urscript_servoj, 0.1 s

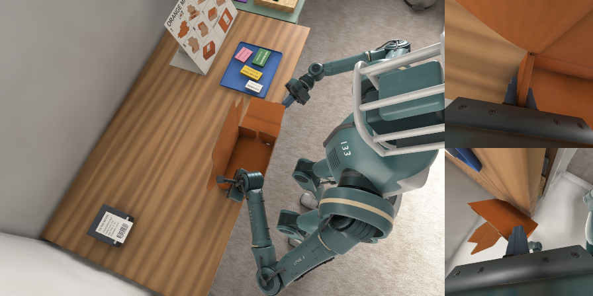R joints -29 61 -3 116 136 -38 31, 341 -212 52, 41 87 -26, -65 7 -76, 0. L joints 30 43 -49 124 31 -92 59, 424 181 26, 41 0 -91, 3 -100 1, 9. Torso joints 374. Base. Camera 266 474 1171, 20 -35 -91, -93 -37 -6
servoj([-0.5097, 1.0567, -0.0491, 2.0219, 2.3732, -0.6717, 0.5382]) # right
rq_move(255) # right
servoj([0.5306, 0.7466, -0.8631, 2.1604, 0.5464, -1.6114, 1.0323]) # left
rq_move(233) # left
set_torso([0.374])
set_base([0.000, 0.000, 0.0000])

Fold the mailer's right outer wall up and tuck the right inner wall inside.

servoj([-0.4250, 1.0288, -0.0628, 2.0457, 2.3084, -0.6963, 0.3872]) # right
rq_move(220) # right
servoj([0.5141, 0.7491, -0.8787, 2.1521, 0.5139, -1.5858, 1.0347]) # left
rq_move(237) # left
set_torso([0.372])
